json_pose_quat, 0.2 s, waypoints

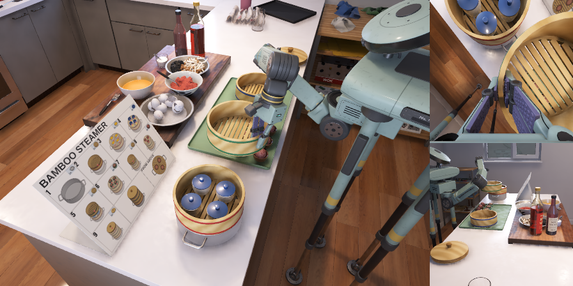R 340 394 204, 5 19 -98, 96 -27 0, 10. Base. Camera 11 974 809, 48 -55 -68, -75 -66 0
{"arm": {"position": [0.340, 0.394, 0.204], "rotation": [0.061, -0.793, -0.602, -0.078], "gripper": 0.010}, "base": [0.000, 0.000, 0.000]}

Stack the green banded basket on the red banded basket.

{"arm": {"position": [0.323, 0.449, 0.204], "rotation": [0.062, -0.793, -0.601, -0.083], "gripper": 0.000}}
